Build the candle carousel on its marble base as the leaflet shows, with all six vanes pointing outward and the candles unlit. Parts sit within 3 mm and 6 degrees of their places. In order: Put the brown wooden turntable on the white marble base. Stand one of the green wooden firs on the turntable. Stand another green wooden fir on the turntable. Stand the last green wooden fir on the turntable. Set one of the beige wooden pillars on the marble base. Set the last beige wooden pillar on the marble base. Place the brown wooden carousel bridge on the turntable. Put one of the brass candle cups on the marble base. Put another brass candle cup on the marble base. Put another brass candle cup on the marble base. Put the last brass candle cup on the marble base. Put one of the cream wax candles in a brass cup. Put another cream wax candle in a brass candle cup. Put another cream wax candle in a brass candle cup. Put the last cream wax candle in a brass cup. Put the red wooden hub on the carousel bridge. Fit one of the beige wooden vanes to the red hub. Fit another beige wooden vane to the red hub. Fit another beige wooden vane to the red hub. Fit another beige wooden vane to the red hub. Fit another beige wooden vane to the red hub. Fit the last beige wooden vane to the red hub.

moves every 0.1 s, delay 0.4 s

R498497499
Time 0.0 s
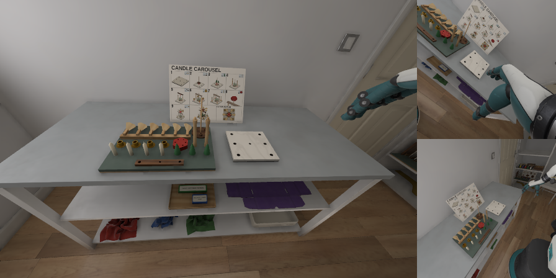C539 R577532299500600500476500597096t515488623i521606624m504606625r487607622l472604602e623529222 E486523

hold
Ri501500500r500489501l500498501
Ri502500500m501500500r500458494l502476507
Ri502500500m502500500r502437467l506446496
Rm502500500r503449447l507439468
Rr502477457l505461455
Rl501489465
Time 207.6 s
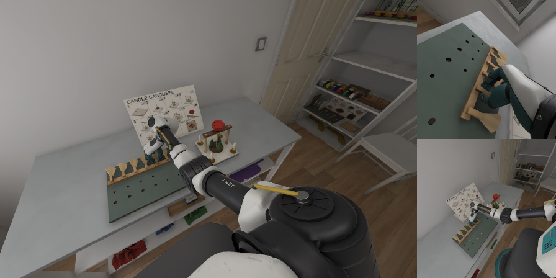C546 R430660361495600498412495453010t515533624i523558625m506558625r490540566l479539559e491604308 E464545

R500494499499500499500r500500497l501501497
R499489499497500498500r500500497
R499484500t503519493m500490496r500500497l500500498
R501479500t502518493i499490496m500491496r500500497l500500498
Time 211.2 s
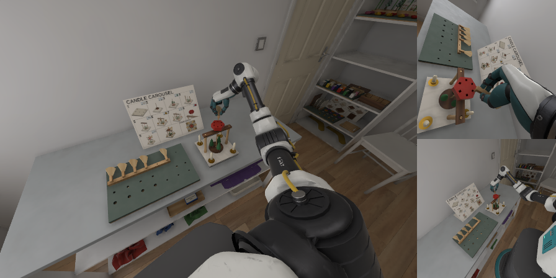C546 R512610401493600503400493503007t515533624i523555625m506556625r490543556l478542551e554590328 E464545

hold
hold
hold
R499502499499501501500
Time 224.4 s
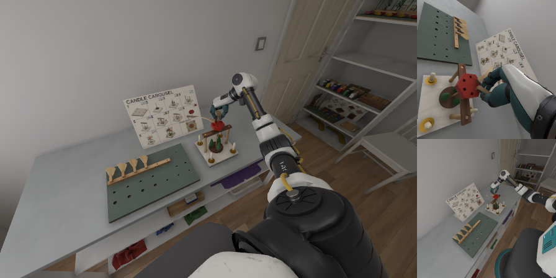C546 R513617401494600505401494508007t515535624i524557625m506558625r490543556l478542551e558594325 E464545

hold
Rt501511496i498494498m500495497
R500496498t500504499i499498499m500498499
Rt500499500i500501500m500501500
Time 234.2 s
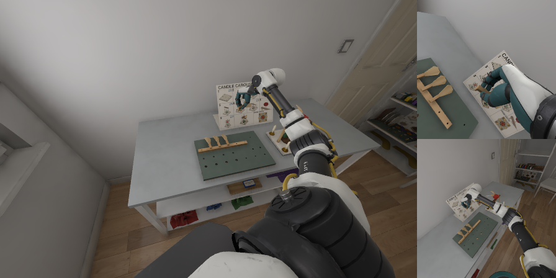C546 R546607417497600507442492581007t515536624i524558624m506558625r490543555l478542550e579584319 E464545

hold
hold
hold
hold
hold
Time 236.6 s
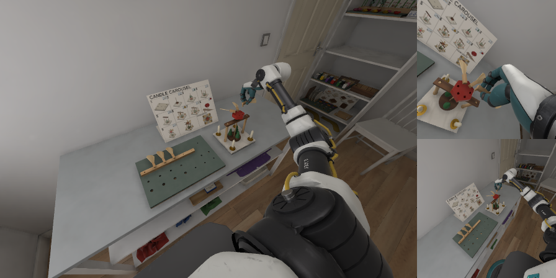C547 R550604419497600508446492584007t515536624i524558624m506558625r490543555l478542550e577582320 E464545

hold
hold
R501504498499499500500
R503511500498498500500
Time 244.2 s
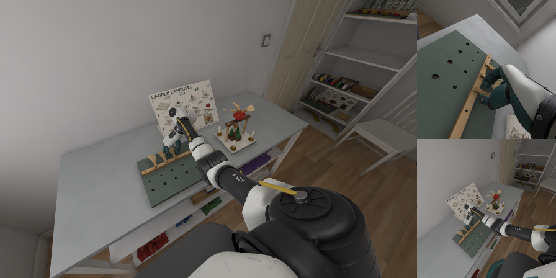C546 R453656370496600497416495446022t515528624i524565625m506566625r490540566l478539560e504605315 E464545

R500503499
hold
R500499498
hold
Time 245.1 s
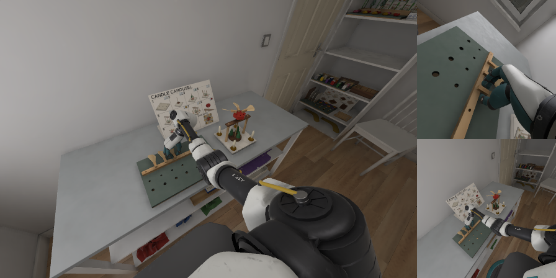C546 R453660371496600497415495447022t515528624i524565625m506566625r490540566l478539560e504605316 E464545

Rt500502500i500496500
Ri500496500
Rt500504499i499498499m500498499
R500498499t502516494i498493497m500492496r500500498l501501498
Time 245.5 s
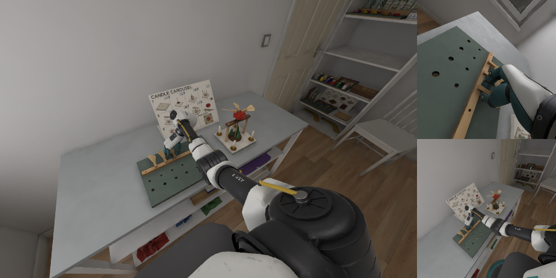C546 R453660371496600497415495447012t515534624i524562625m506561625r490540566l478539560e504605315 E464545

R500497499t503525489i497489495m499488493r500500497
R500493499499500499500t502522491i498490496m499489494l501500497
R499489499498500498500i498489496m499488495r500500497l501500497
R499485500498500499500m500489495r500500497
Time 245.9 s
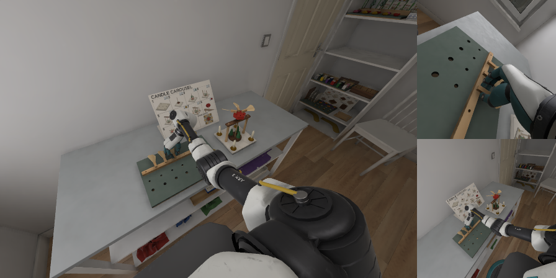C546 R452660370496600497415495447010t515534624i524558625m506558626r490540566l478539560e504605315 E464545

R501482500499501500500r500500497l500500498
R507473501500508500500t502519492i499490496r500500497l500500498
R514466503500516500500t502518493i499491497m499490495l500500498
R523463506500524500500r500501497l500501498
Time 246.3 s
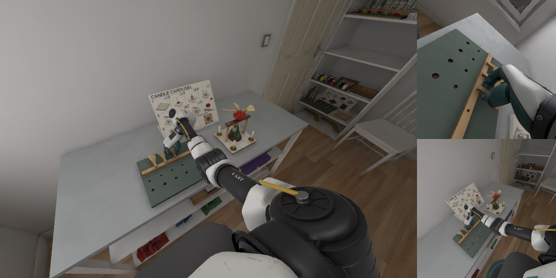C546 R452658370498600495415496447007t515536623i523558625m506557625r490540562l479539556e503604316 E464545

R530463508501530500500t501517494i498492497m499491496l500501498
R537464510501533501500t501516494
R543464513500534501500r499501499l500501499
R549466515500535500500l500501499
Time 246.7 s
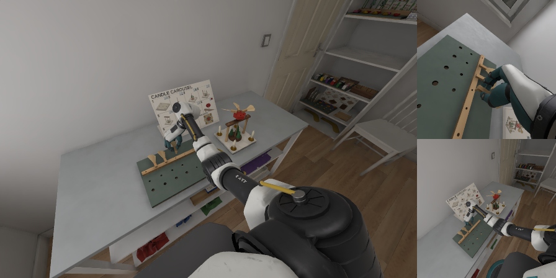C546 R457646372497600495408495462007t515536623i524558625m507557625r490540559l479540553e509608315 E464545

R552467516500534500500r500501499
R553469517501534500500r500502499
R554470519501535500500
R554472519500535500500
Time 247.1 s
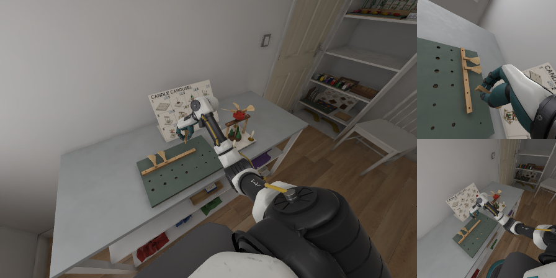C546 R473631378495600499401495510007t515536623i523558625m506557625r490541557l478541552e529615314 E464545

R553472520500535500500
R553473520501534500500
R554475521501534499500
R555476522501535499500
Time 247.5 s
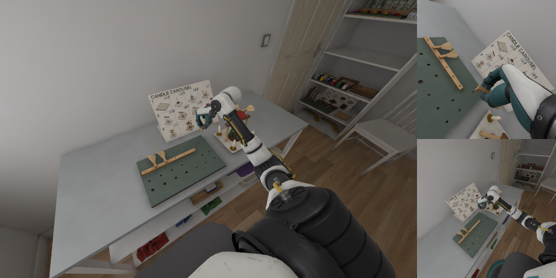C546 R496618387495600503419494558007t515536623i523558625m506557625r490543556l478542551e555610314 E464545

R554478523500535499500
R551483522500534499500
R547488520501535499500
R541496518501536499500
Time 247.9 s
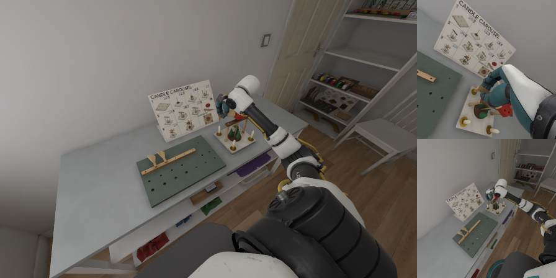C546 R517609395497600505452494587007t515536623i523558625m506557625r490543556l478542551e575596314 E464545

R534504515500535499500
R524514510499528499500
R515520505499520499500
R507518501500511499500
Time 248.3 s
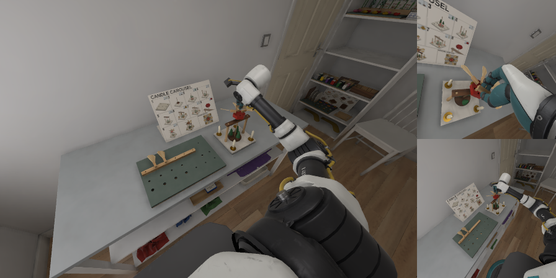C546 R542601406501600507508493599007t515536623i523558625m506557625r490543556l478542551e579590316 E464545

R502511499
R499505498
R499502498t500516494i499493498
hold
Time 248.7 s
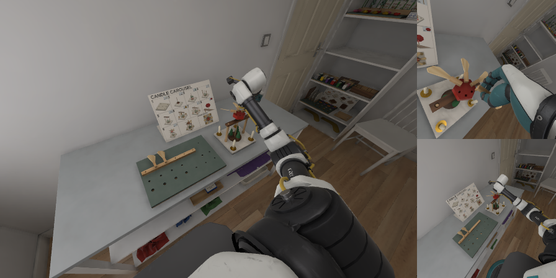C546 R552608410504600505544494590007t515536623i523558625m506557625r490543556l478542551e567597319 E464545

hold
hold
hold
Rt501515495
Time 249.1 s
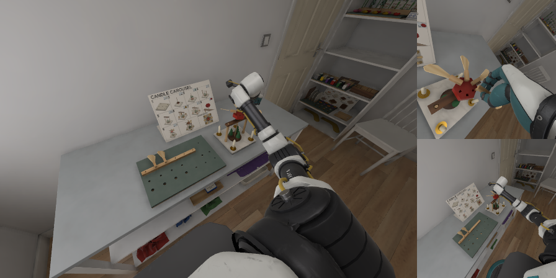C546 R552610410504600505545493589007t515536623i523558625m506557625r490543556l478542551e566599318 E464545

R498498498
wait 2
R500497499t500514495i500494498m499492496
hold
R500498499
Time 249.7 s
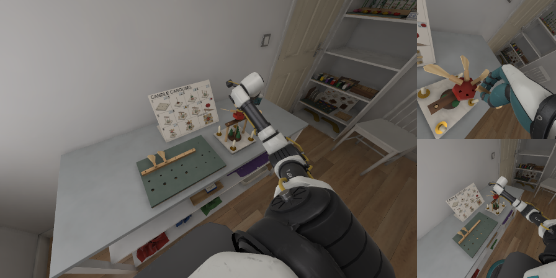C546 R552610410504600505545493589007t515536624i523558625m506557625r490543556l478542551e566599318 E464545

Ri499495498
hold
hold
R499502499500499501500
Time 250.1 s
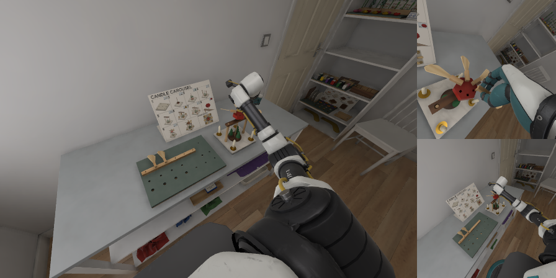C546 R552610410504600505545493589007t515536624i524558625m506557625r490543556l478542551e566599318 E464545

R500505499500497501500t501515495i499494498
R500506499
R500506499
R499506499
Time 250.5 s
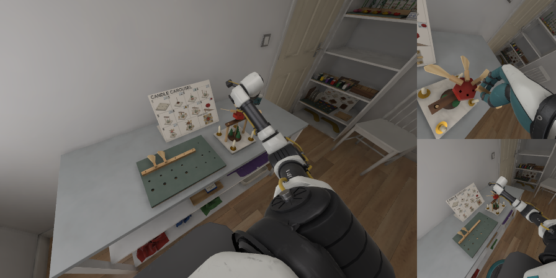C546 R552610410504600505545493589007t515536624i524558625m506557625r490543556l478542551e566599318 E464545

R499505499
R499503499
hold
hold
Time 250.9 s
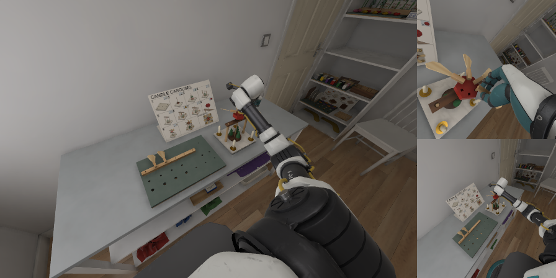C546 R552613411503600505543494590007t515536624i524558625m506557625r490543556l478542551e568600317 E464545

hold
R499499499
R499501499
R500501499
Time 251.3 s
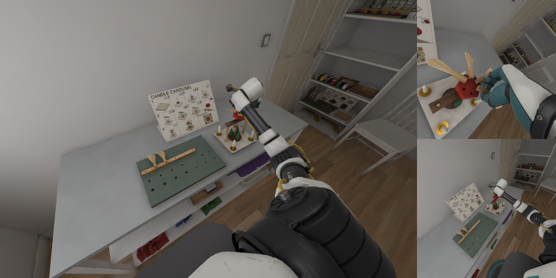C546 R552616411503600505543494590007t515536624i524558625m506557625r490543556l478542551e567600316 E464545

R500501499501499500500
R501500501501491500500
R501499503500482500500
R502497506500475500500
R502497508500471501500
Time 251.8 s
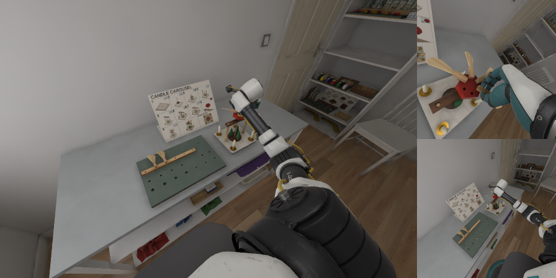C546 R552616411503600505543494590007t515536624i524558625m506557625r490543556l478542551e567601316 E464545

R501498508500468501500
R499498509500467500500
R498498509500467500500
R497497509501469501500
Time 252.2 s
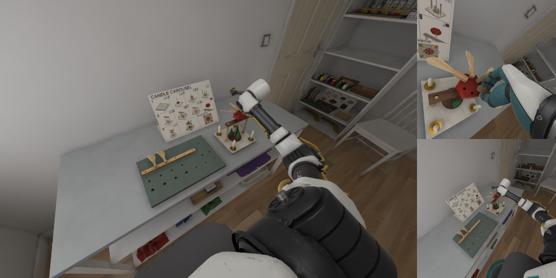C546 R553617413502600506515494599007t515536624i524558625m506557625r490543556l478542551e576595314 E464545

R496497507501472500500
R496498505500478500500
R497499502500487500500
hold
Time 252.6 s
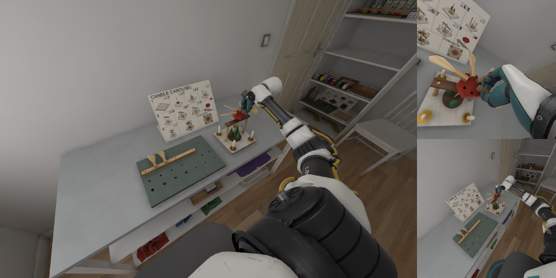C546 R552617417498600505467494594007t515536624i524558625m506557625r490543556l478542551e581587315 E464545

hold
hold
R500497498
hold
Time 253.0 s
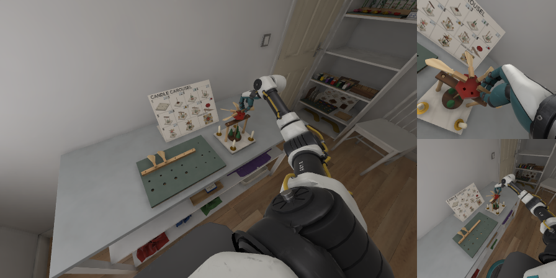C546 R551617420496600505444494583007t515536624i524558625m506557625r490543556l478542551e575586320 E464545

hold
R500497498t501511496i499495498m500494497
R500496498t500504499i500498499m500498499
Rt500499500i500501500m500501500
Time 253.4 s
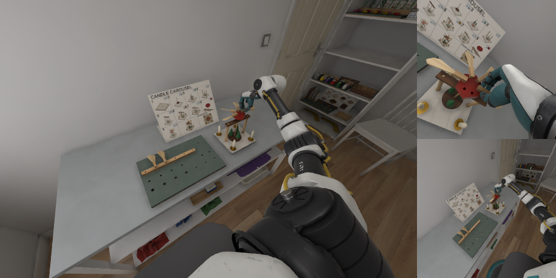C546 R551617420497600505444494582007t515536624i524558625m506557625r490543556l478542551e575586320 E464545

R499496498t500497500i500503500m500503500
R499491498t500495500i500505500m500505500
R498485497t500494500i500506500m500507500r500498503l500500503
R486485491m500505500r500497504l500499503
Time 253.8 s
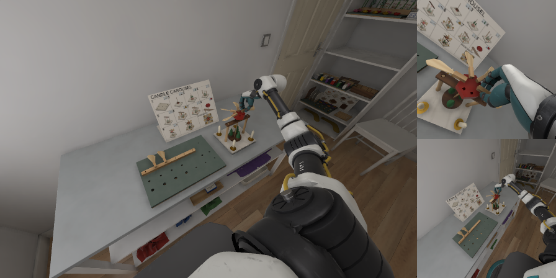C546 R551616420497600505444494582008t515535624i524558625m506558625r490543556l478542551e575586320 E464545

R472488483500499500500r500499505l501498506
R459490475500496500500r500499503
R451489471500493500500l500500503
R446490469500490500500r500500502l500500502
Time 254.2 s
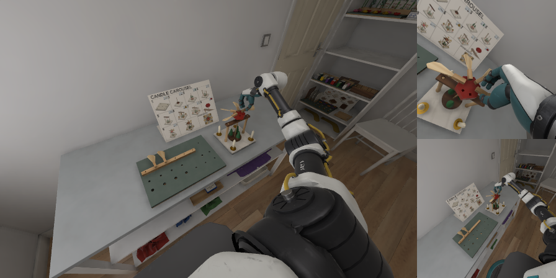C546 R551613419497600505444494582018t515530624i524563625m506563625r490543557l478542552e576585320 E464545

R445492469500487500500i499500500r500500502
R445496470499485501500r500500502
R445500471499483500500r500500502l501500501
R448508472500479500500r500500502
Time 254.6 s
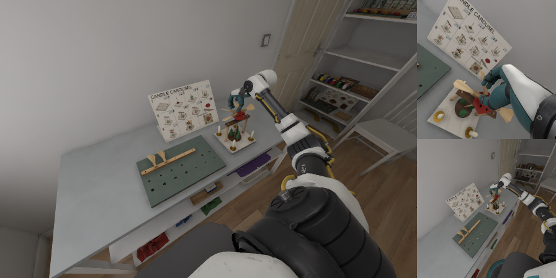C546 R532609409497600505438494578023t515528624i524565625m506566625r490540562l478540557e578587318 E464545

R448515473500475500500r500500502l500499501
R450521474499472500500
R450524475499470500500
R450524474500468500500
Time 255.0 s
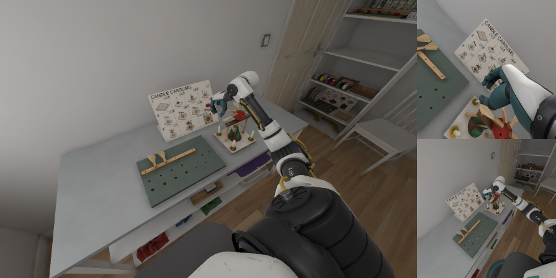C546 R509608396496600504421494561023t515528624i523566625m506566625r490540564l479540559e568597319 E464545

R449522474500467500500
R448519473500468500500
R448518473500471500500
R449521473500474500500
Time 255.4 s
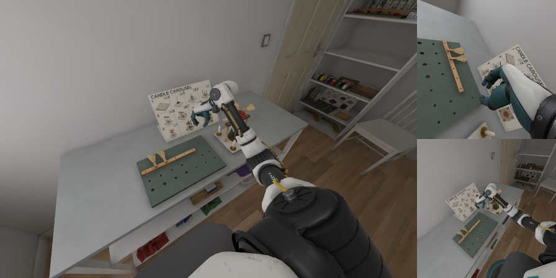C546 R487618385495600501403495523023t515528624i523566625m506566625r490540566l478539560e548607319 E464545

R451525475501479500500
R453528476501483500500
R454530476500485500500
R455532476500487500500
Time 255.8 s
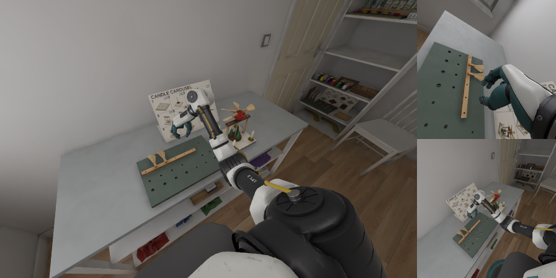C546 R465628374495600498403495477023t515528624i523566625m506566625r490540566l478539560e523610317 E464545

R457532477501490500500
R462528480501494500500
R470522484
R484515490
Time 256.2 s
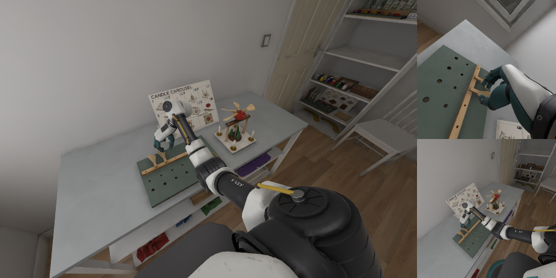C546 R444642364496600497412495453023t515528624i523566625m506566625r490540566l478539560e503609311 E464545

R495508496
R500503499
R501501500
hold
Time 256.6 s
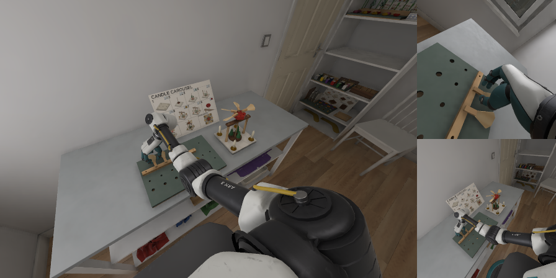C546 R431653357496600497416495446023t515528624i523566625m506566625r490540566l478539560e491606306 E464545

hold
hold
R500505498
R500511498500501500500
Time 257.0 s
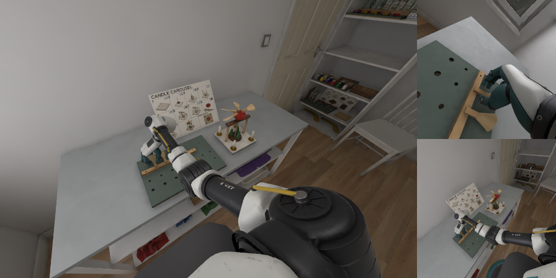C546 R429656356496600497416495446023t515528624i523566625m506566625r490540566l478539560e490606306 E464545

R500510499
R500504499
hold
hold
hold
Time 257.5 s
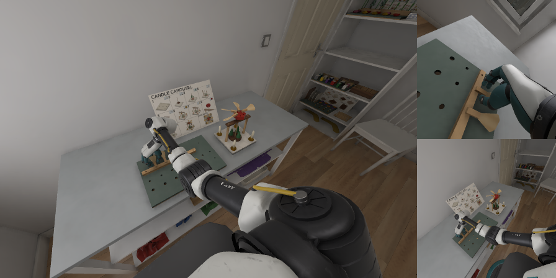C546 R429658356496600497416495447023t515528624i523566625m506566625r490540566l478539560e491606306 E464545

Rt500509500i500491500m500495500
hold
Rt500504500i500496500m500495500
Rt500503500i500499500m500495500
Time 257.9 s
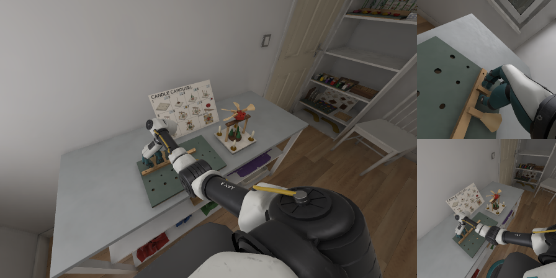C546 R429660356496600497415495447023t515528624i523566625m506566625r490540566l478539560e491606306 E464545

Rt501504499i500497499m500498499
Rt502516495i499491497m500494497r500500498l501501498
Rt503526489i498486495m499490494r500500497
Rt503524490i497488495l501501497
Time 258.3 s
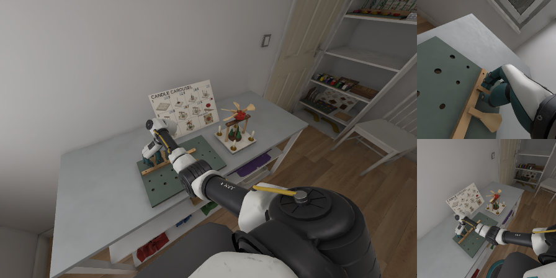C546 R429660356496600497415495447011t515534624i524559625m506560625r490540566l478539560e491606306 E464545

R499496499499500499500t503522491i497487496r500500497
R499492499498500498500t503520492i497488496m500490496r500500497l501500498
R499487500498500498500m500491496r500500497l500500498
R499484499t502518493i498489496m500492497r500500497l500500498
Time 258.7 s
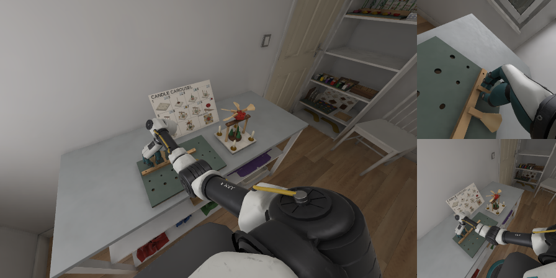C546 R429660356496600497415495447007t515537624i524558625m506559624r490540564l479540558e491606306 E464545

R504477501500502500500t502516494i499490496m500493497l500500498
R513468503500506500500t502515494m500494497r500501497l500501498
R523463507500513500500t502514495i499491496l500501498
R530461510500521501500t502514495i499492497l500501498
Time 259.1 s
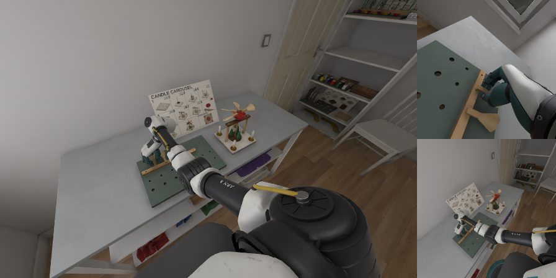C546 R429658356498600495415496447007t515536624i523558626m506558624r490540561l479540555e490604307 E464545

R535462512500526501500m500494498r499501499l500501498
R542464515500530500500t502516494
R547467517500533500500i498491497r500501499
R551472519500534500500m500493497r500501499
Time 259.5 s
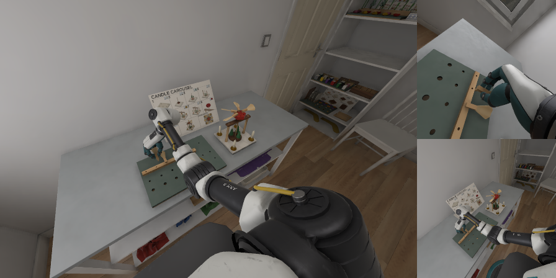C546 R434645358497600495410496456007t514536624i524557625m506559624r490541558l478541553e494609306 E464545

R554475521501534500500
R555478522501533500500
R555478522501533500500t503515495m499493497
R553478522500533500500
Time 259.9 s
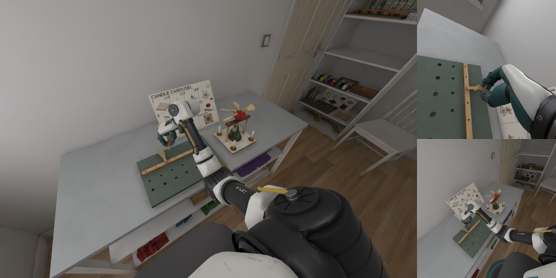C546 R454629366494600498400495505007t514536624i524557625m506559625r490542556l478542551e510617306 E464545

R553477522500533499500
R552476521501533499500
R552475522501533499500
R552474522501533499500t503514495i498492497m500494497
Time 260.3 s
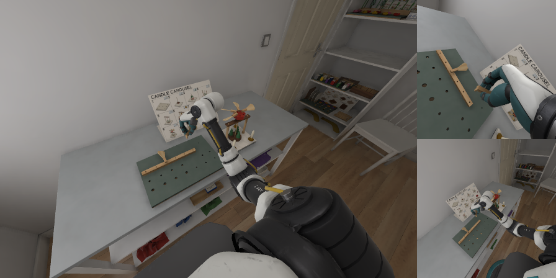C546 R478620377494600502415494552007t514536624i524557625m507559625r490542556l478542551e533619309 E464545

R552474522501533499500
R552476522500532499500
R552478523500533499500
R553485524501534499500
